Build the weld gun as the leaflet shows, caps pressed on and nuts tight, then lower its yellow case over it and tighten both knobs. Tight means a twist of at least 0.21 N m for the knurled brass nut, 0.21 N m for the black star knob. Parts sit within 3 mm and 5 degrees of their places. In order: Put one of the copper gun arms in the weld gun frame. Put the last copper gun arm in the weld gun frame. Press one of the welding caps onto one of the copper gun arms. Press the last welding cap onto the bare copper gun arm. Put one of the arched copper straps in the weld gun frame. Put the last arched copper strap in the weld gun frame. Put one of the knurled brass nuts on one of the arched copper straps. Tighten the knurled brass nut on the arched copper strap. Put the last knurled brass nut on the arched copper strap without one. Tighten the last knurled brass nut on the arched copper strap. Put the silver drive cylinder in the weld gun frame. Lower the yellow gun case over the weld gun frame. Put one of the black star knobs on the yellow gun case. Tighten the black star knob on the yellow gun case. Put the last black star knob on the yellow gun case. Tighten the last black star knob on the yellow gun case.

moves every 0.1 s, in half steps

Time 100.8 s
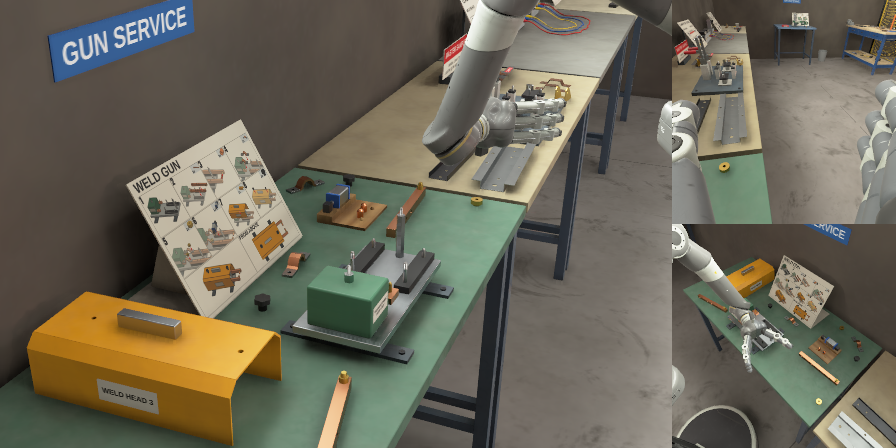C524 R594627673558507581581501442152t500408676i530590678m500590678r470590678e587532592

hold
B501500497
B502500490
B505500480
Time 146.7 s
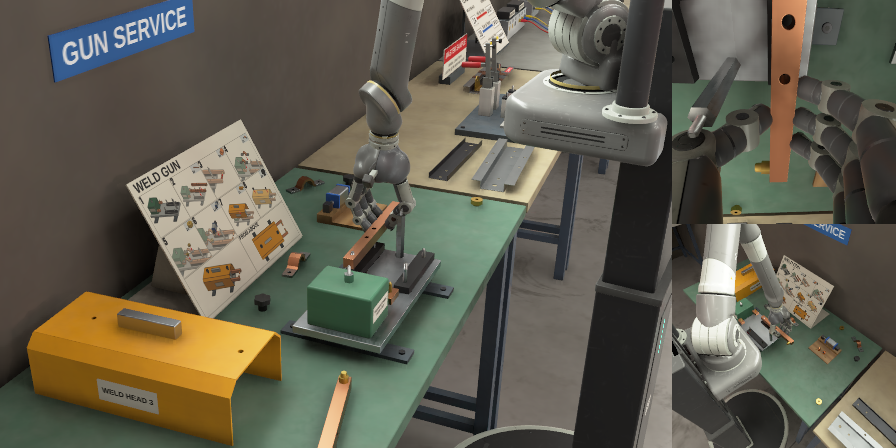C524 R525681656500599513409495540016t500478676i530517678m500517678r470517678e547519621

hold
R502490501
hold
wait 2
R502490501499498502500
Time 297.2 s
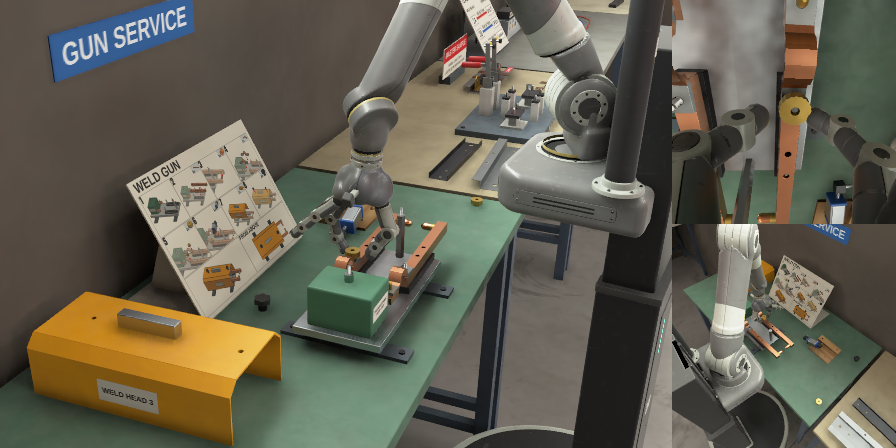C524 R514680622494600502408494540035t500473676i530624657m500531679r470624658e568529643

R523500508m500492499
R514500502m500490498
Rm500489497
Rm500488497
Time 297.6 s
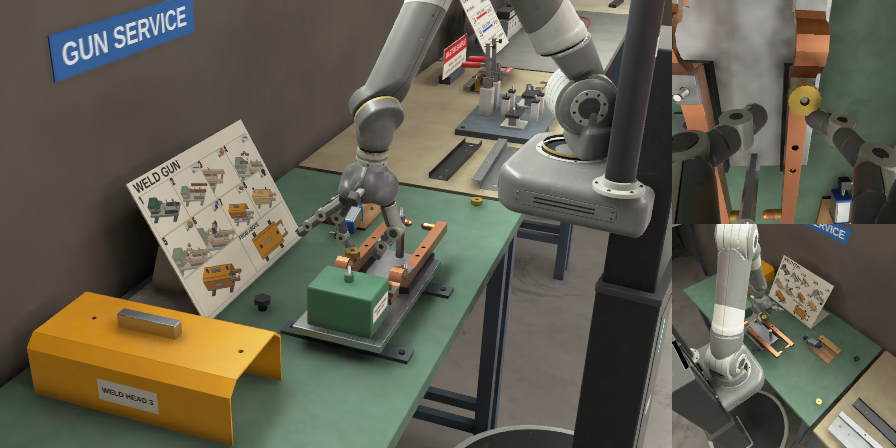C524 R516680623494600502409494540035t500472676i530624657m500530679r470624658e570528643

R503500497m500488497
Rm500488497
Rm500488497
R502500495
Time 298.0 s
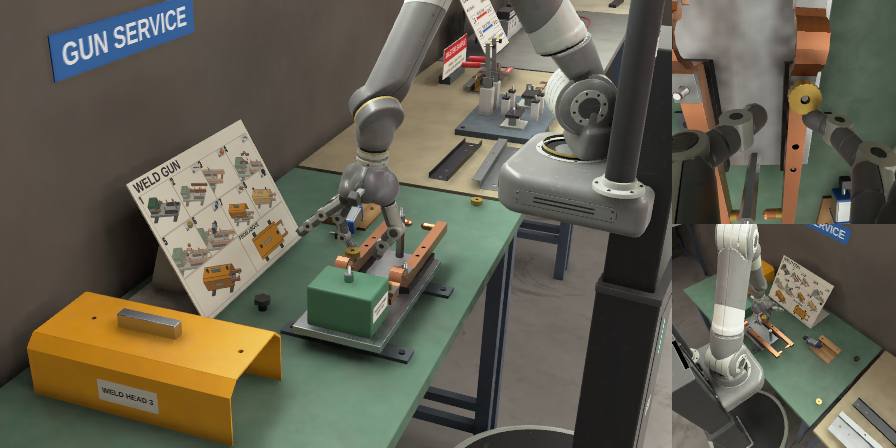C524 R517680624495600502409494540032t500472676i530624657m500528679r470624658e570528643

Rm500489496
Rm500489496
hold
hold
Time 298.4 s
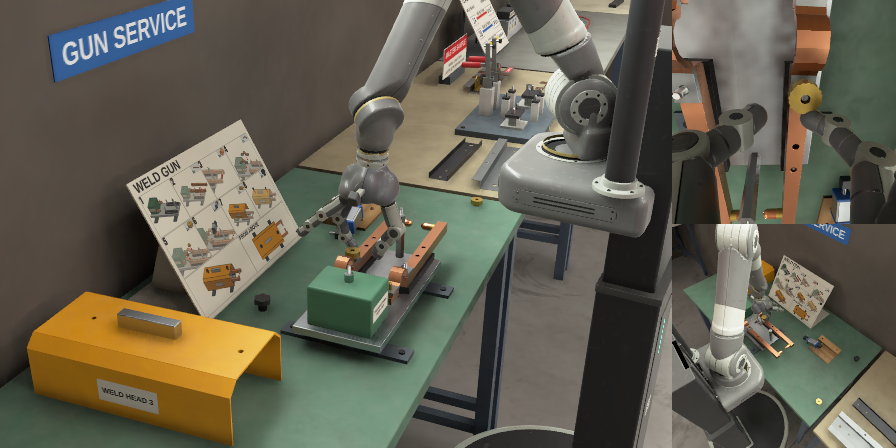C524 R517680624495600503409494541030t500472676i530624657m500526678r470624658e570528643

hold
R465498504
R434500515
R448500503m500496499
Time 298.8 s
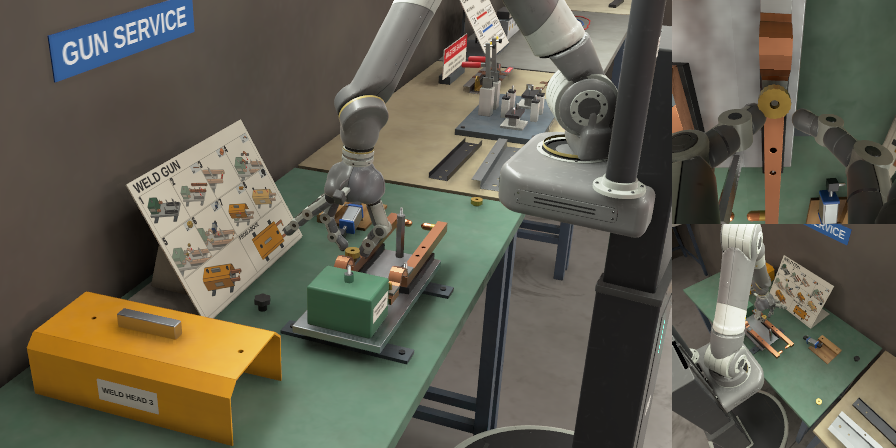C524 R509681626496600502409495540026t500468676i530624657m500517675r470624658e566531645

R481500487m500505502
R487500475t500506499m500508503
R483502473t500508499m500508503
R477500479t500509498
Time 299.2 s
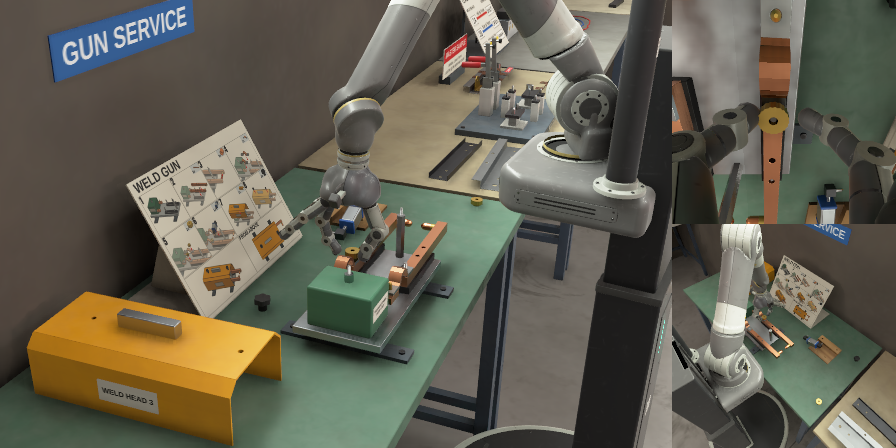C524 R508680621496600502408495539036t500465677i530624657m500524678r470624658e565532643

R480500485t500511498
R509500484t500513498m500501500
R540502489t500513497
R540500503t500510498
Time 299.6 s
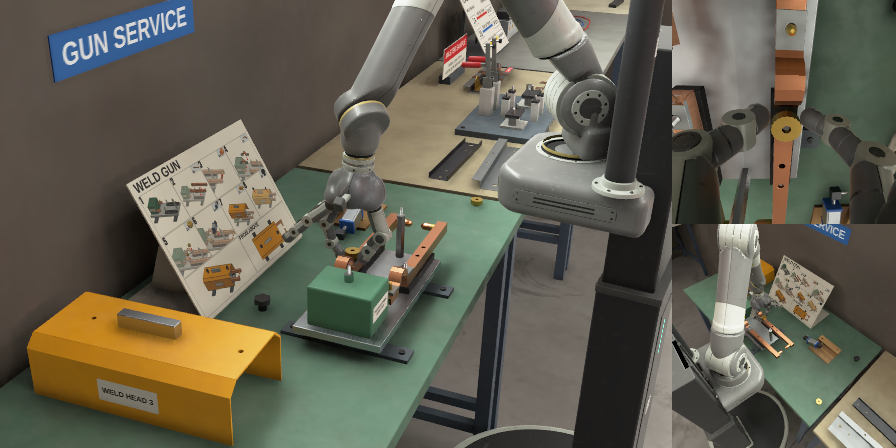C524 R510681618495600502408494540028t500475676i530624657m500526678r470624658e566531641

R521498516t500499500
R516500523t500495501
R519500521m500494498
R522500514m500493498
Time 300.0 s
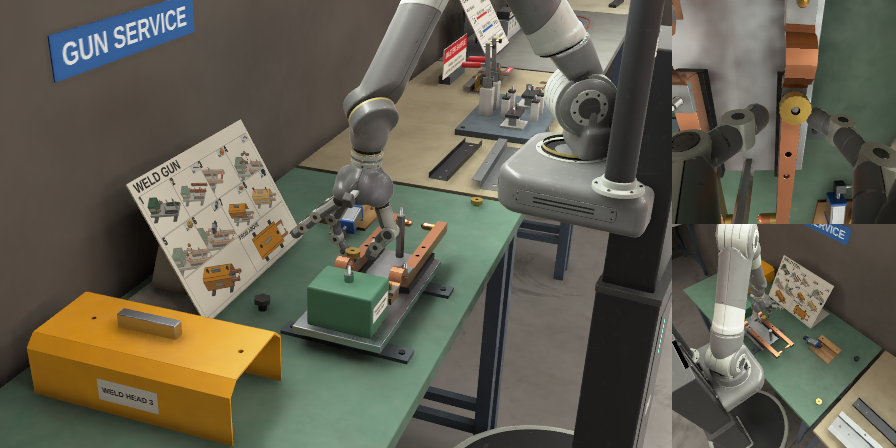C524 R514680622494600502408494540035t500473676i530624657m500532679r470624658e568529642

R517500510m500491497
R478500514m500490497
R444500519m500490497
R455502508m500497499
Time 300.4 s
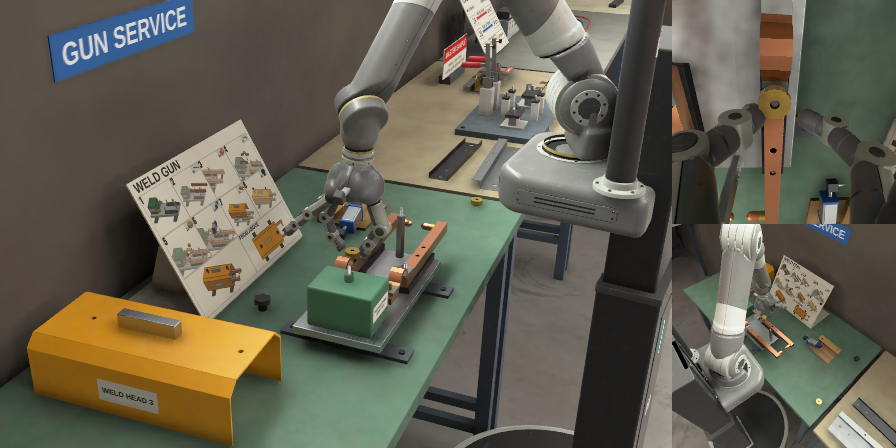C524 R510680625495600502408494540029t500471676i530624657m500523677r470624658e566531644

R483502490m500502501
R486500476t500506499
R482502470t500507499m500503502
R477502477t500509498m500502501
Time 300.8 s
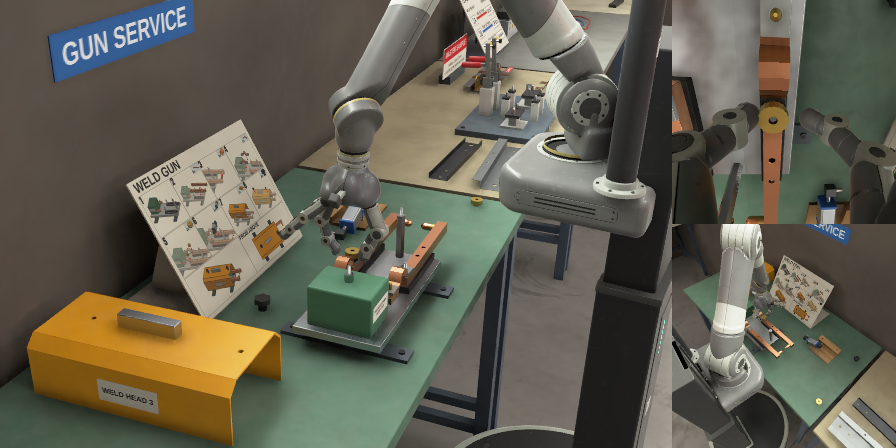C524 R507681621496600502408495539037t500465677i530624657m500525678r470624658e565532643

R481500483t500511498
R510500487t500512497
R540500489t500513497
R540498503t500510498
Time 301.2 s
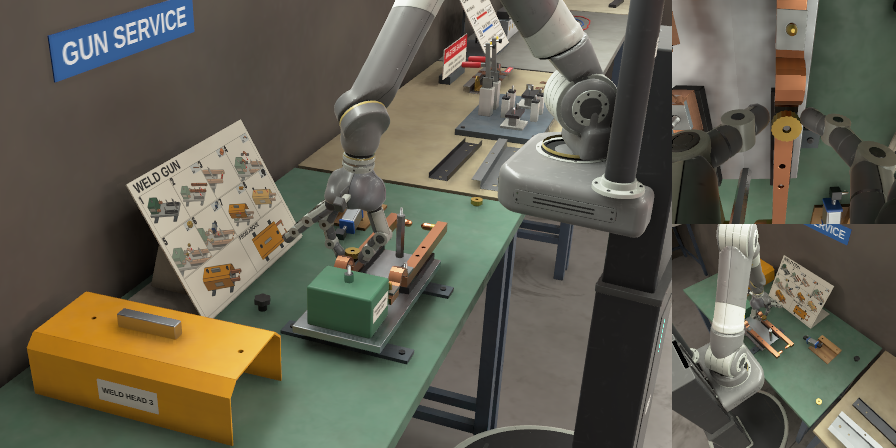C524 R511681618494600502408494540029t500475675i530624657m500528679r470624658e566531641

R521498516t500501500r500501499
R516502523t500496501m500496499
R519502521t500494501m500493498
R522500514m500492498
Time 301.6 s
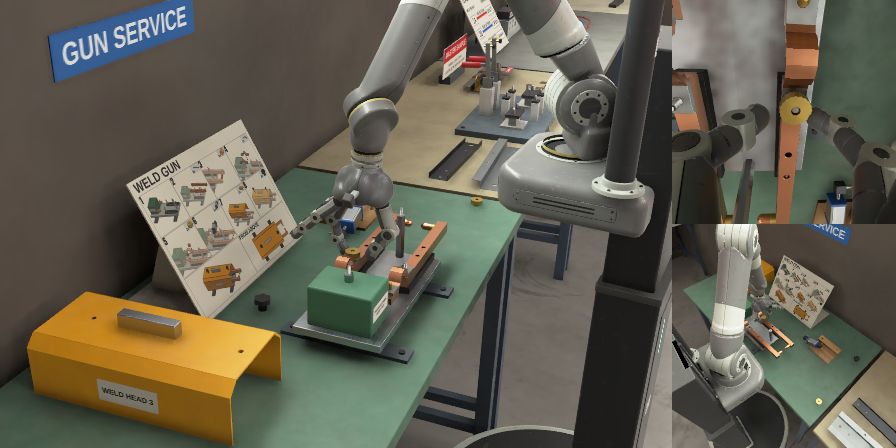C524 R514681622494600502408494540035t500474675i530624657m500532679r470625657e568529642

R517500510m500491498
R480500515m500490497
R445500521m500489497
R453502508m500496499
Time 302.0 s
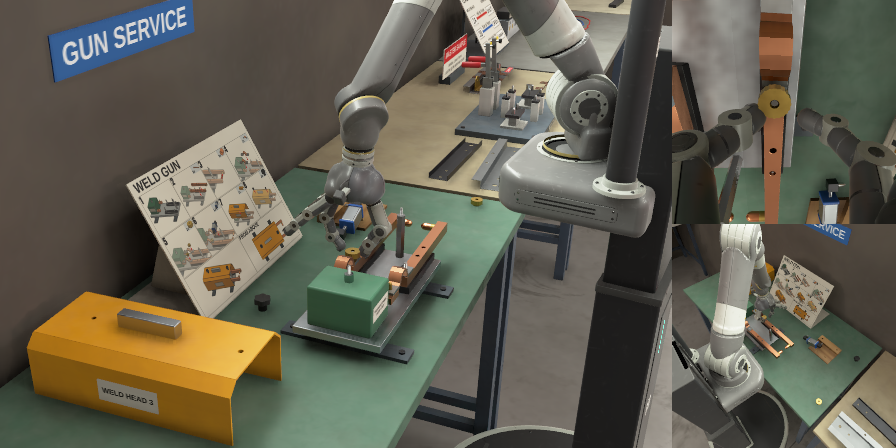C524 R509681626495600502408495540031t500468676i530624657m500522677r470625657e566531644

R481502487m500502501
R487500475t500506499m500504501
R483500473t500508499m500504501
R477500477t500509499
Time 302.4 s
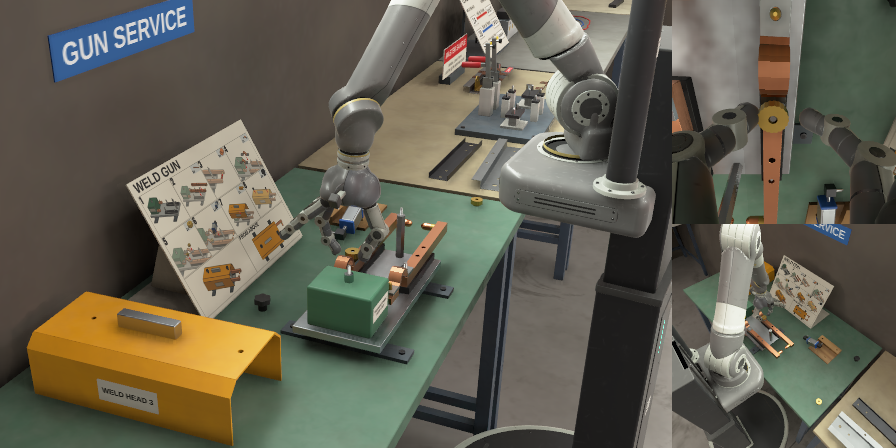C524 R508681621496600502408495540037t500465677i530624657m500525678r470625657e565532643

R479500482t500511498
R509500484t500513497
R542502490t500513497
R540500503t500510498
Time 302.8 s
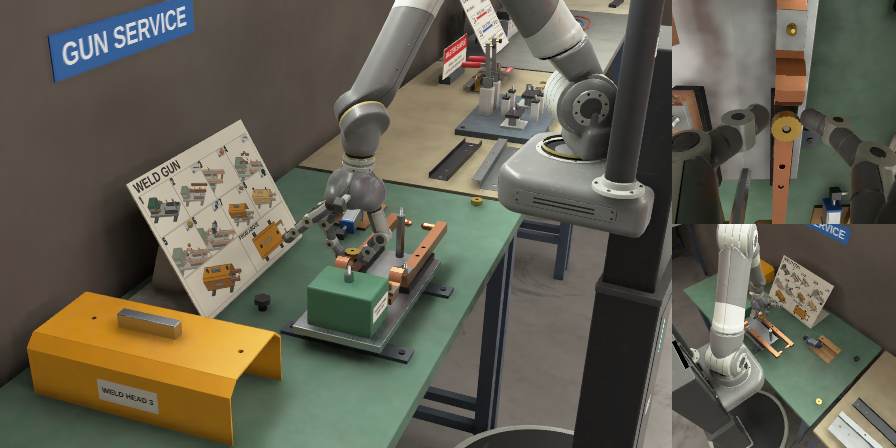C524 R511681618494600502408494540029t500476675i530624657m500528678r470625657e566531640

R521498516t500500501
R516502523t500496501m500496499
R519500521t500494501m500494499
R524500515m500493498
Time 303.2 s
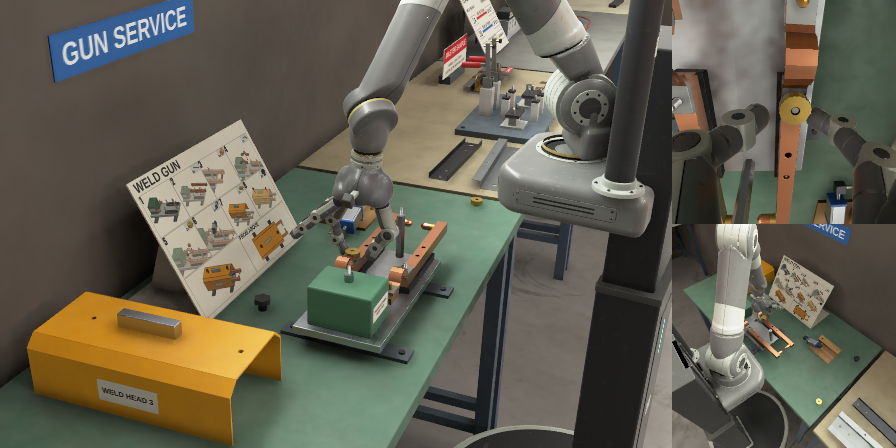C524 R514681622494600502408494540035t500473676i530624657m500532679r470625657e568529642

R523500508m500491498
R514500502m500490498
R509500500m500488497
Rm500487497
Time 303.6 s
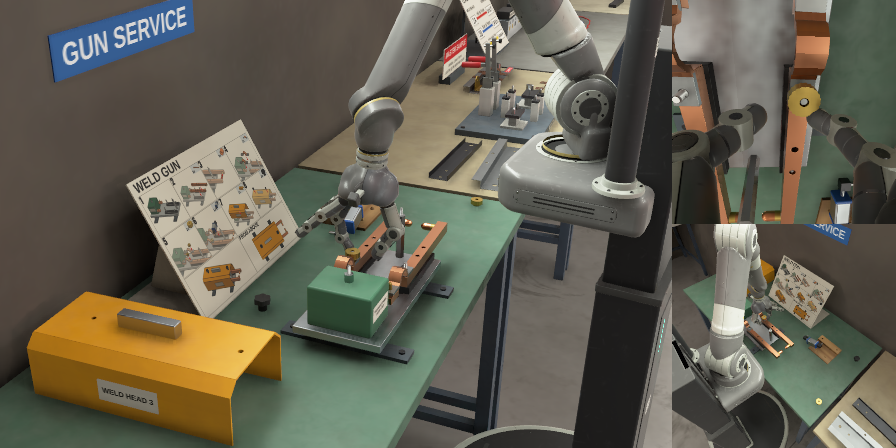C524 R516681623494600502409494540037t500472676i530624657m500532679r470625657e570529642

Rm500486497
Rm500485496
Rm500485496
Rm500484496
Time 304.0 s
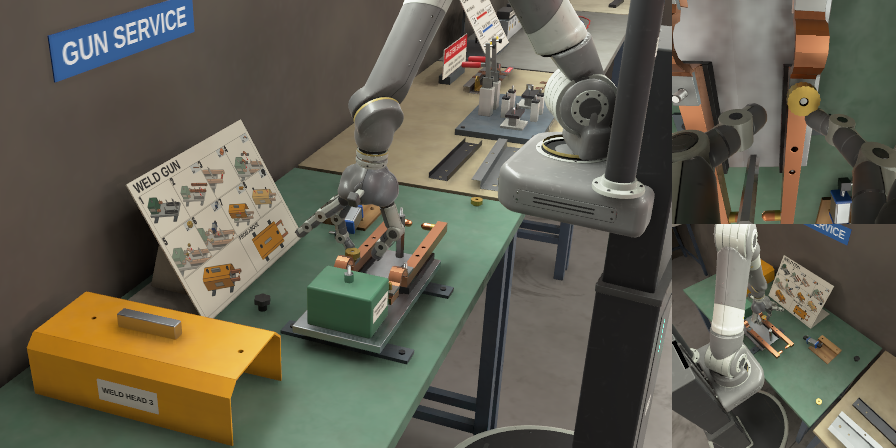C524 R516681623494600502409494540035t500472676i530624657m500530679r470625657e570529642

hold
Rm500483495
hold
Rm500483495
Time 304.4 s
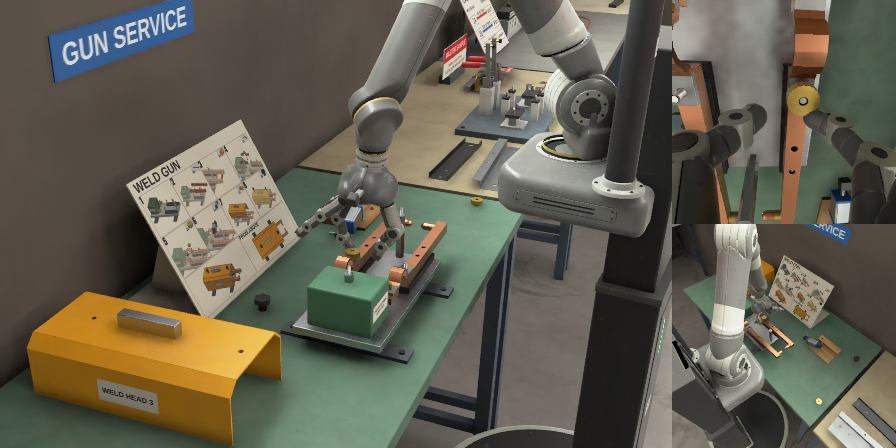C524 R516681624494600502409494540034t500472676i530624657m500529679r470625657e570529642

R499500497
R470500509m500483494
R443500516m500484494
R455500504e476516514
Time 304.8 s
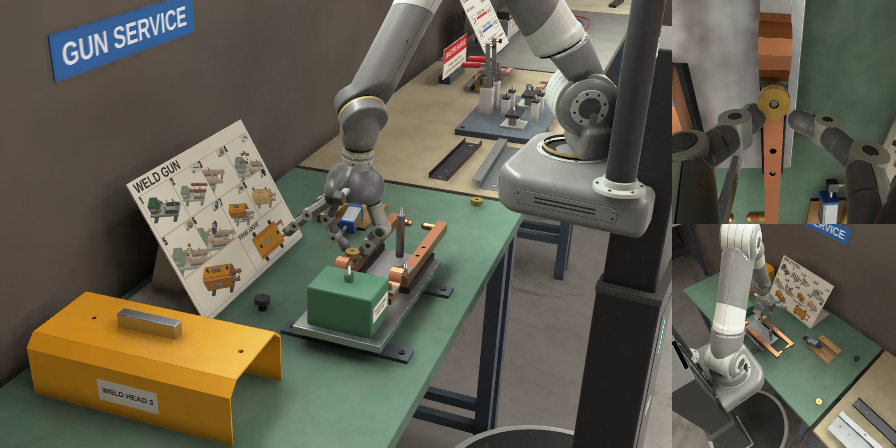C524 R509681626495600502408495540022t500468676i530624657m500513673r470625657e566531644

R483500488m500506503
R486500476t500505499m500512504
R483500469t500507499m500513504
R476500470t500508499
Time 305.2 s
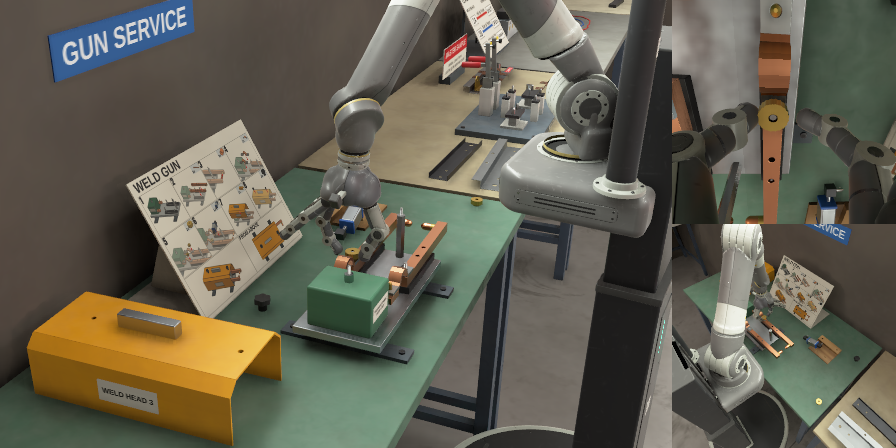C524 R508681621495600502408495539035t500465677i530624657m500523677r470625657e565532643

R478500480t500511498m500504501
R509498484t500513498
R540500489t500513497
R539498502t500510498
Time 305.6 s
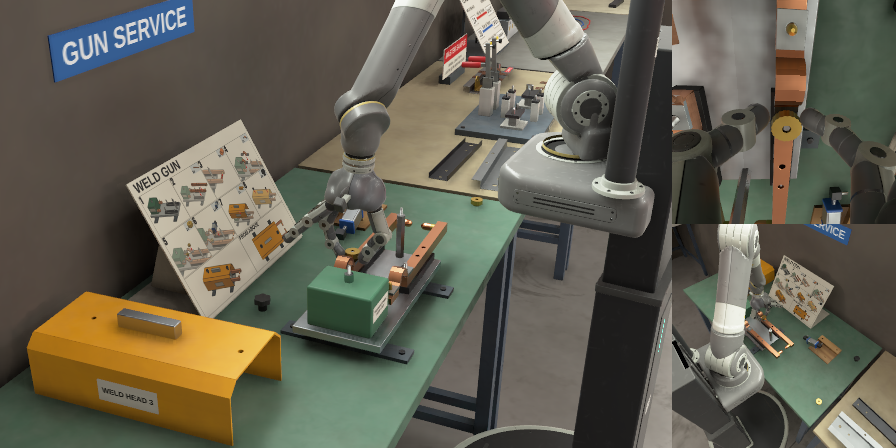C524 R511681618494600502408494540029t500476675i530624657m500528678r470625657e566531641

R521498516t500500499
R516502523t500496501
R519502521t500495501m500494499
R522500514t500496501m500493499
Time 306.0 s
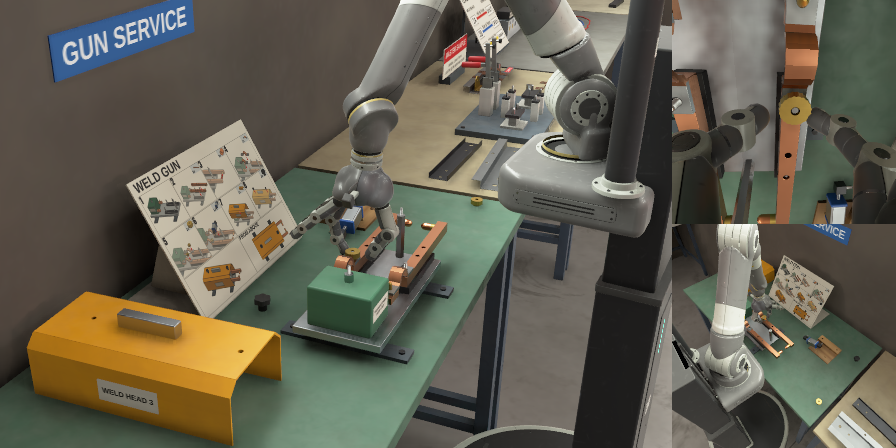C524 R514681622494600502408494540034t500474676i530624657m500531679r470625657e568530642

R520500509m500491499
R495500511m500490498
R474502515m500489497
R475502511m500492498
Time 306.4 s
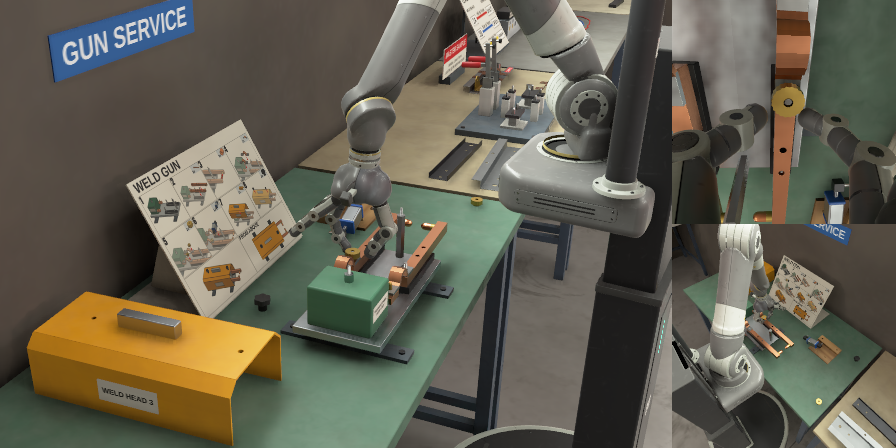C524 R512681625495600502408494540027t500472676i530624657m500522677r470625657e568530644

Rm500501500
Rm500504501
hold
Rt500497500m500505501
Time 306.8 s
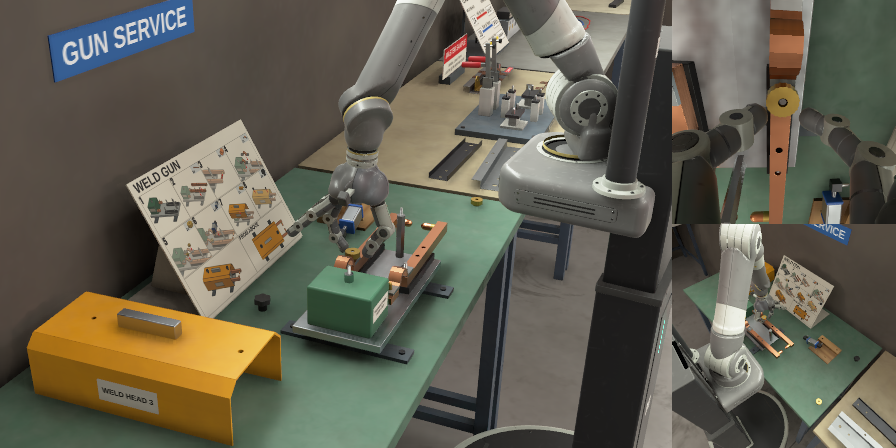C524 R512681625495600502408494540029t500472676i530624657m500525678r470625657e567530644

R500500500500498500500
R501498498500494500500m500503500
R498498495500480500500
R495500491500464500500
